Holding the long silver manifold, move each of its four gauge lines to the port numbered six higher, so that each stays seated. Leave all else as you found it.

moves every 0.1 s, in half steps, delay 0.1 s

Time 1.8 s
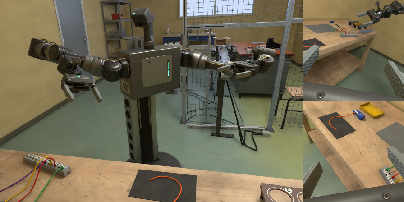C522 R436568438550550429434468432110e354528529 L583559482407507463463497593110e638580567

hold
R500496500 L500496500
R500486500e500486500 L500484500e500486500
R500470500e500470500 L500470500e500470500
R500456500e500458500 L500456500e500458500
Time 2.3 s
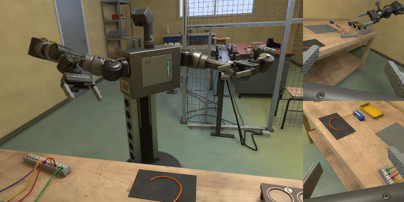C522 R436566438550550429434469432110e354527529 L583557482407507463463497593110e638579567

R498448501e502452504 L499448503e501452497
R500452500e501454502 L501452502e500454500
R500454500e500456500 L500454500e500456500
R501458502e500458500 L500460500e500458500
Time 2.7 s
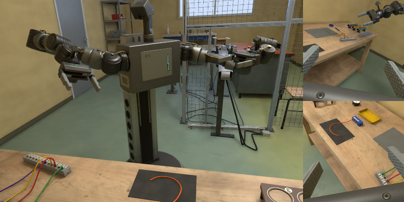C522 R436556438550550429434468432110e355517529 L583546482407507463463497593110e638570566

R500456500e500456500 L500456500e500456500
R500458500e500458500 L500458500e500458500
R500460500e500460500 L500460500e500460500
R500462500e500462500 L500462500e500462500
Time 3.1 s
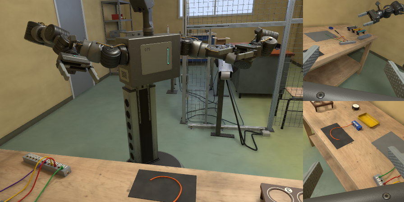C522 R436546438550550429434468432110e355508529 L583537482407507463463497593110e638560566

R500460500e500462500 L500460500e500460500
R500460500e500460500 L500460500e500460500
R501466502e499464498 L500468500e499464503
R501480502e498474496 L500480500e499474503
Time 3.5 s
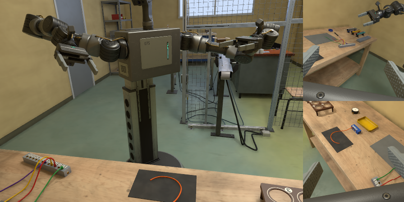C522 R436538438550550429434468432110e355500529 L583529482407507463463498593110e638552566

hold
L500500500
hold
hold
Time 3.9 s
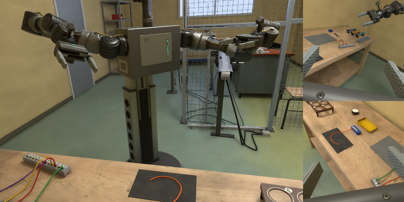C522 R436537438550550429434469432110e354497529 L583528482407507463463497593110e638549567

hold
R491510496501498502460 L500502500505496502460
R478526489502498504460 L500508500511492503460
R464548479506496506460 L501518497517488507460
R452566474507492508460 L500524496525484509460
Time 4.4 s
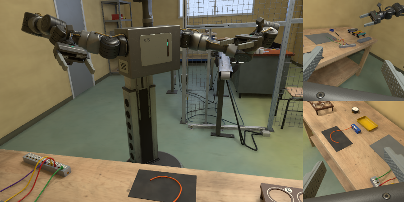C522 R434539437550551430435468431090e354498529 L583528482408507461460493591091e638551568

R443578470507492510500 L500528496531480511473
R438584470508492511500 L500530496531478511500
R437584468508490511500 L501530497530478513500
R437584468508490511500 L503530496528478514500
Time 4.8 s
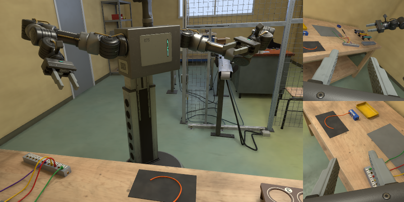C522 R422555431550558436442468425050e352505526 L583534481414510450450472582050e638558572

R437586468508492511500 L503530496528478514500
R435586467507492512500 L503530496529478516500
R435584469507492512500 L503530496527476517500
R437582468507492510500 L501528497526476518500
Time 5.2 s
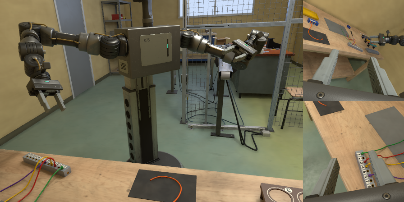C522 R409573424550565443450468420050e352508520 L583541480422513439442450564050e637565576

R443582470511492508500 L501528497526476518500
R450578470515494506500 L503530496526476518500
R461572473521496500500 L503532496525476521500
R473564476524498494500 L503530496523476522500
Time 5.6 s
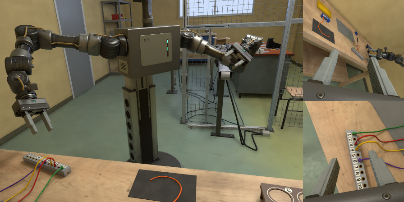C522 R396592416550573453457473414050e354514505 L583548479433516428440430540050e635572581

R482556480528498489500 L504528498520478521500
R490550485527500488500 L502524499519480519500
R495536487522502490500 L502520499516482517500
R498524492515502494500 L502514499510488510500
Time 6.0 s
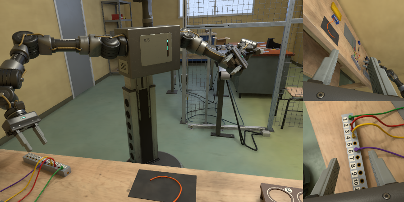C522 R392603413556576467457492410050e358520495 L584553479441518421446418521050e633576583

R498510496507500496500 L500508500505494504500
hold
hold
hold
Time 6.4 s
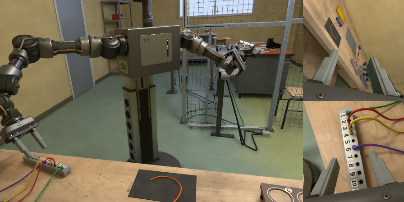C522 R392606411558576472457500410050e360523491 L584555479445519419449415514050e633577584

R501508502
R502518504
R502532504
R502540504501500502500
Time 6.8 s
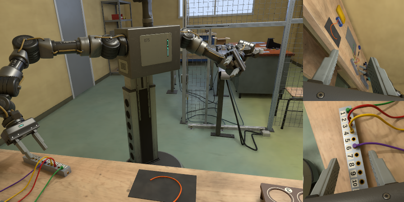C522 R392610412558576472457500410050e360524490 L584555479445519419449415514050e633577584

R501542502
R500536500
R501526502
R499518503
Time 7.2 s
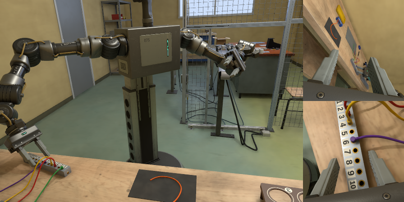C522 R392618412558577472457500410050e361527487 L584555478445519419449415514050e633577584

hold
R500502500
hold
R502500499500500500460
R500500500500500500460
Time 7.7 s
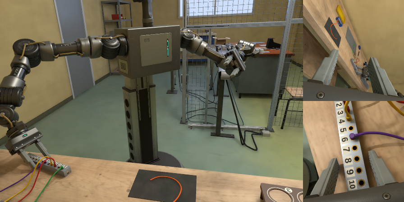C522 R392619412557577472457500410050e361527487 L584555479445519419449415514050e633577584

R500500500500500500460
R500498500500500500460
hold
hold
hold
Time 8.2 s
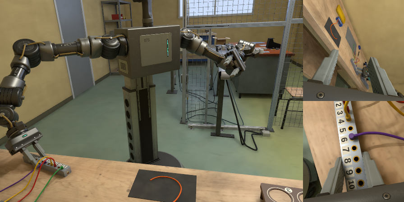C522 R392619412557577472457500410030e361527487 L584555479445519419449415514050e633577584

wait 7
R501488502 L501504502502496504500
R502474504 L503510501505492509500
R506448506492500502500 L503516501509488513500
R510424510486500503500e476464549 L503520501512482518500
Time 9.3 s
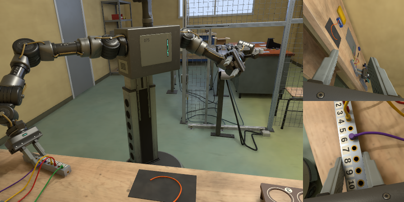C522 R392617412557578473457500410030e361526488 L584556478447519417451413511050e632578585

R518406520477500508500e471456568 L503524501514478522500e482528505
R525398525472498511500e472450579 L503526501515476524500
R534402529470498512500e479452575 L503526501515476524500
R543408529473498510500e484460568 L504528500513476525500
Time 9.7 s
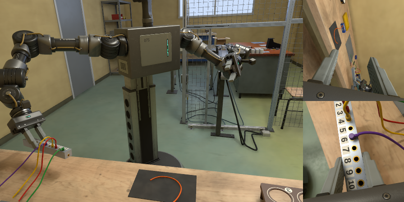C522 R396597416551576459458481412030e355514505 L585562478458521412467406493050e628585587

R561430529483496507500e492476543 L504530500512476526500
R580454527493494504500 L504528498512474526500
R598476526502492499500 L504526498511476524500
R609486525507490496500 L502524499510478522500
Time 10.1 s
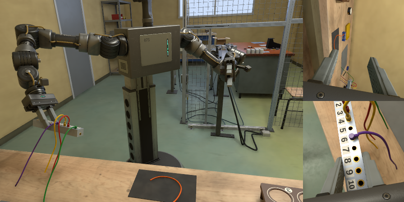C522 R408585422547574452461469413030e354511510 L585567478469522408485403482050e625589588

R613492528511490494500 L502520499507484517500
R613492528512490496500 L502514499504488512500
R614490530512490496500 L503506501501494506500
R613490528511490494500
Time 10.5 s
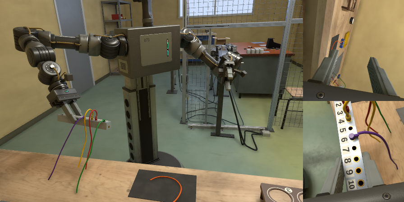C522 R431583427551576461466476409030e356513500 L586571477478523405500403476050e621593589

R613492528511490494500
R613492528512490496500
R614490530510490497500
R611490529509490495500
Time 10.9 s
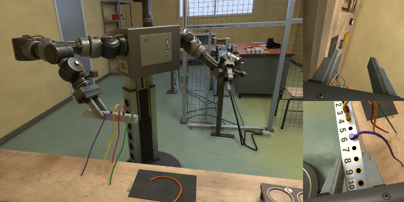C522 R455582433555578472472485405030e363524484 L586571478478523405501403476050e621594589

R611490529511490494500e580560409
R613490528512490496500e592550409
R613490528510490497500e602538415
R614490530510490497500e604528423
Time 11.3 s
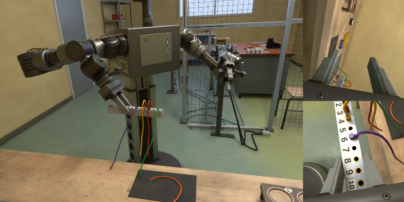C522 R478581439558579482478493403030e380536465 L586571478478523405501403476050e621594589

R612490530511490494500e602516436
R609490530511490494500e604502444
R608490528512490496500e597486452
R607490529512492496500e601488459
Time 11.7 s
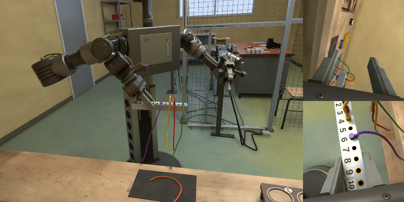C522 R502580445561579492486501401030e402540450 L586571477478523405501403476050e621594589

R607490529511492494500e607498467
R609490530511490494500e607508474
R611490529511490494500e608506481
R611490529511492494500 L498500501
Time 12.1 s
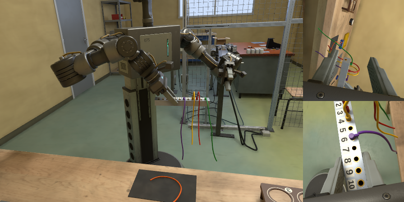C522 R525578451562578503492510401030e425540442 L586571478478523405501403476050e621594589

R608490528509492495500
R607488529510490497500
R604488528512492496500
R596490523509492495500
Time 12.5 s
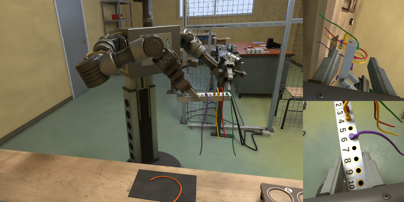C522 R549577457562577514499518402030e448540441 L586571478478523405501403476050e621594589

R573492517507494496500
R548492513504496495500
R522494506
R505496502501500497500
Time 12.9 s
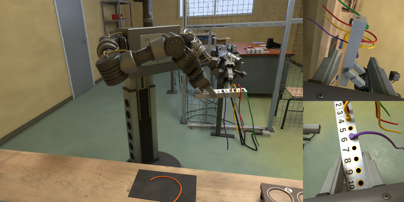C522 R565576461563575521504524403030e463539443 L586571478478523405501403476050e621594589

hold
R497498499
hold
hold
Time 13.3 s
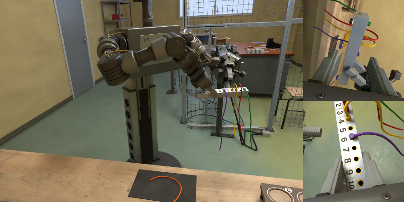C522 R566576461563575521504524403030e464540443 L586571478478523405501403476050e621594589

hold
hold
hold
hold
